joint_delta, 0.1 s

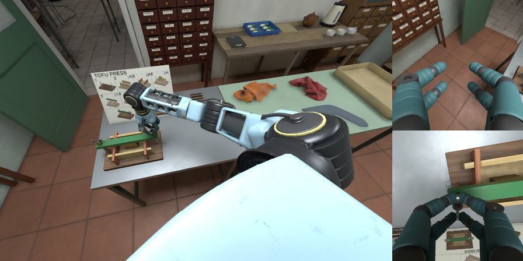R joints 48 18 -47 63 43 -92 -23, 561 -169 161, 0 0 -100, 61 79 0, 0, tips 19 -7 131, 19 8 131, -19 8 131, -19 -8 130. L joints -10 43 32 127 44 -76 103, 490 450 399, 78 11 -62, 14 -99 0, 34, tips 19 25 131, 19 -25 131, -19 -25 131, -19 25 131. Torso joints 869. Base. Head -42 55. Camera 107 -47 758, 42 -38 -82, -67 -74 0

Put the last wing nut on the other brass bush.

R498497498494498506499501t500510496i500483492m500485493r500515493 L500500500500500500500499t500500500i500500500m500500500r500500500 E500500
